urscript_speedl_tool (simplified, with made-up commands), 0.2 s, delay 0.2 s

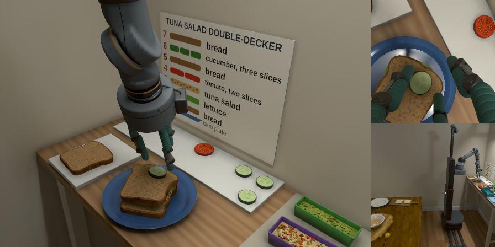R -49 410 594, 10 93 37, 46 -37 81, 58. Camera 507, 0 49 87, 100 -1 0

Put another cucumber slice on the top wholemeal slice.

speedl(in_tool([-0.160, 0.043, -0.010, 0.00, -0.04, -0.17]), a=5)
rq_move(132)
